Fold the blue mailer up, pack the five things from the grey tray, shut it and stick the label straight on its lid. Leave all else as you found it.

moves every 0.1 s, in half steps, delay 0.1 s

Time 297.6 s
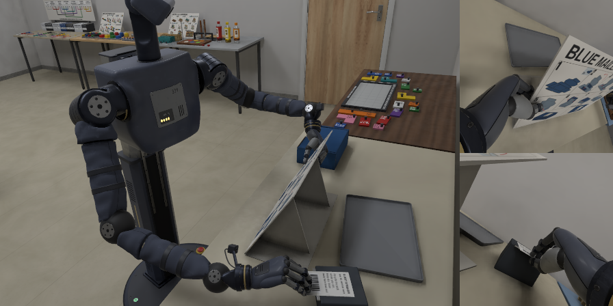C529 R536681404583556493555417495000t515537624i521550625m504552625r487549622l472549609e413657437 L561667527436543437424450542000t515460624i520447625m504447625r488447621l472448609e509634618

Rt503523491
Rt502522491
Ll501501500
Rm500493497
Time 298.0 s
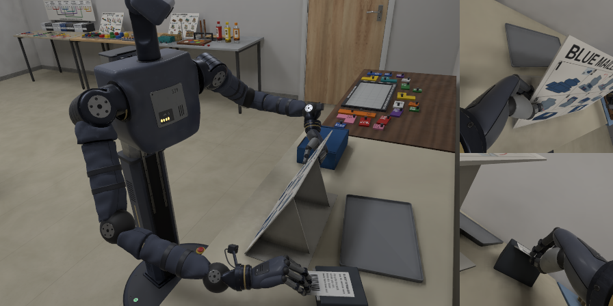C529 R536681404583555493555417496000t515538624i522550625m504552625r487549622l472549609e413657437 L561667527436543437424450542000t515460624i520447625m504447625r488447621l472448609e509634618

R498502499
R481494501
R462486501
R449476503i498487494m501492496r501495498
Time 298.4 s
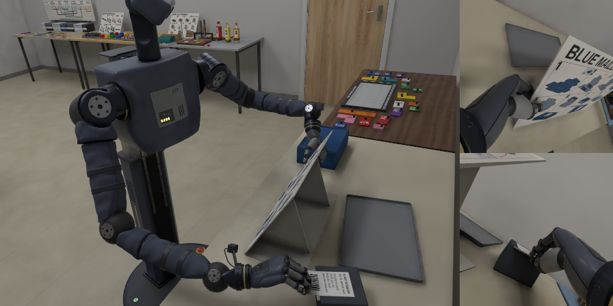C529 R535680404583556493555417496000t515539624i522551625m503552625r487549622l472549609e408657436 L561668527436543437425450542000t516460624i520447625m504447625r488447621l473448609e509634618

R453466505
R463462504
R470462503t502518492 L502500501
R470460502
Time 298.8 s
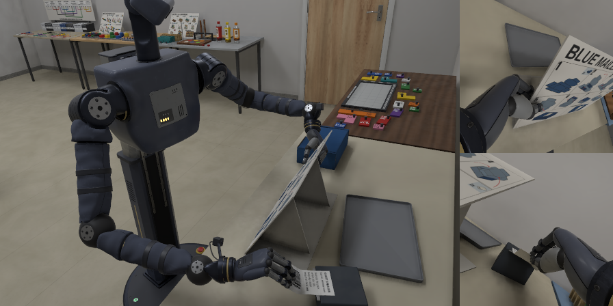C529 R525672405583556493556417495000t515541623i521551625m503551625r488544620l472549609e397656432 L561667527436543437424450542000t516460624i520447625m504447625r488447621l473448609e509634618

R466458502
R466458502
R463460504
R446466505
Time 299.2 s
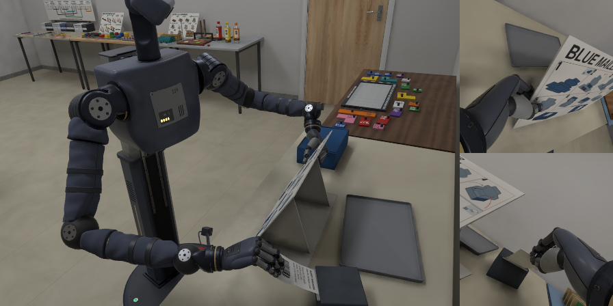C529 R518663406583556493556417495000t515541623i521551625m503551625r488544620l472549609e387651427 L561667528436543437424450542000t516460624i520447625m504447625r488447621l473448609e509634618

R425470505
R415470506
R412470507
R414474508
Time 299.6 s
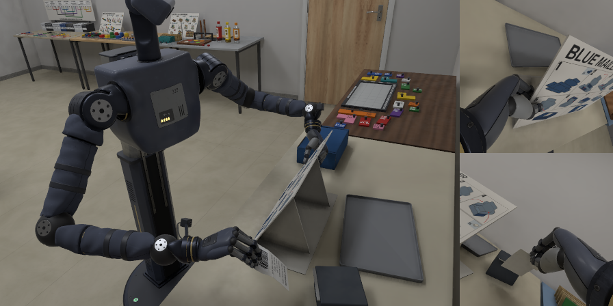C529 R501656407583556493556417495000t515541623i521551625m503551625r488544620l472549609e369646428 L561667528436543437424450542000t516460624i520447625m504447625r488447621l473448609e509634618

R414476508
R412480507e421472535
R410484506e425474542
R410490506e427472547
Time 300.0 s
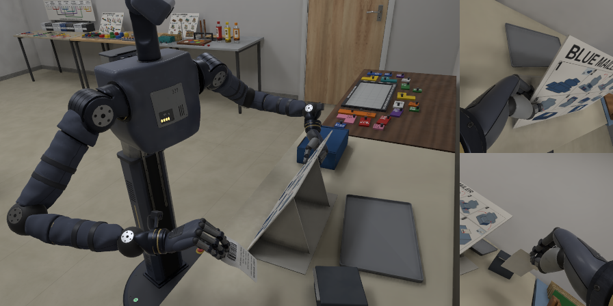C529 R482651409583556493556417495000t515541623i521551625m503551625r488544620l472549609e351639435 L561667528436543437424450542000t516460624i520447625m504447625r488447621l473448609e509634618

R410494506e432470553 Lt502481492i500511496l499501500
R410494506e435468556
R413494505e443468556
R432496503e459474546 Ll501502499
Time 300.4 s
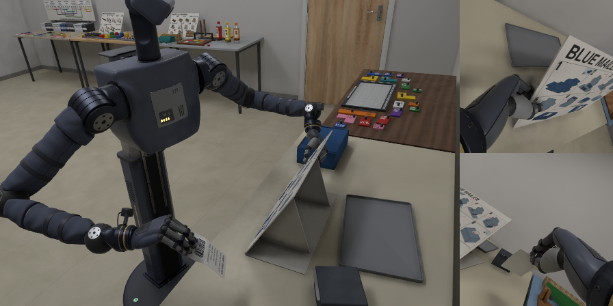C529 R463649411583556493556417495000t515541623i521551625m503551625r488544620l472549609e337632447 L561667528436543437424450542000t516460624i522447626m504447625r488447621l472449609e509634618

R456498501500500500500e474484532
R477502499
hold
hold
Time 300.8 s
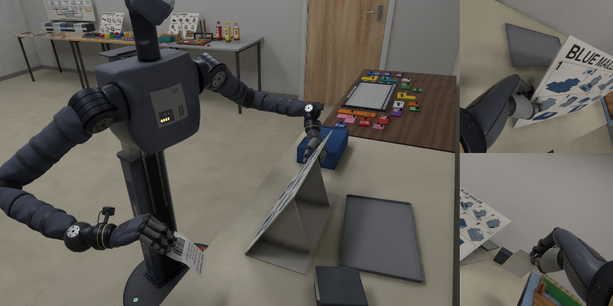C529 R454649411583556493556417495000t515541623i521551625m503551625r488544620l472549609e333630451 L561667528436543437424450542000t516460624i522447626m504447625r488447621l472449609e509635618

hold
L496500493
L492500485
L487500475
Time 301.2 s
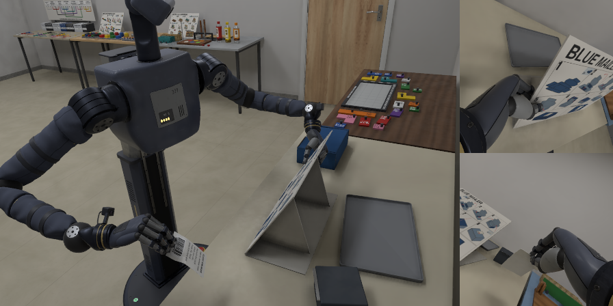C529 R454649411583556493556417495000t515541623i521551625m503551625r488544620l472549609e333630451 L560667527436543437424450542000t516460624i522447626m504447625r488447621l472449609e509635618

Rt502517493i498486494m501492496 L481500465
L476500453500502500500
L472500446
L470498441t501481492l502501500
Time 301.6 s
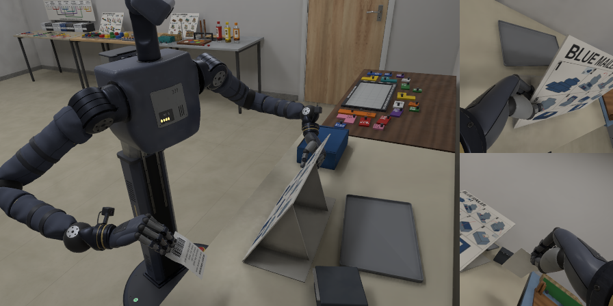C529 R454649411583556493556417495000t514541623i517551625m504550625r488544620l472549609e333630451 L557668520435543437425450543000t516460624i522447626m504447625r488447621l472450609e510636616

L466498438
L465500435500502500500
L465500435
L467498436
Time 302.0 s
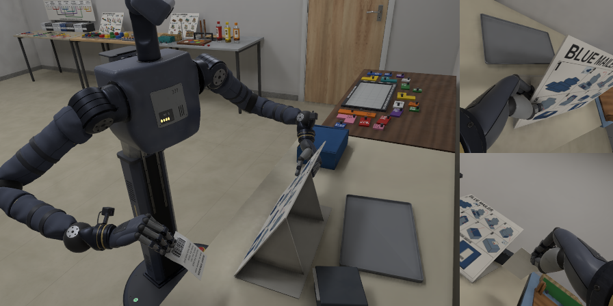C529 R454649411583556493556417495000t514540623i517551625m504550625r488544620l472549609e333630451 L549668506435543438425450544000t516460624i522447626m504447625r488447621l473450609e513639611

L467498436
L468498438500502500500
L472500446
Rt501517493m501495497 L476500455
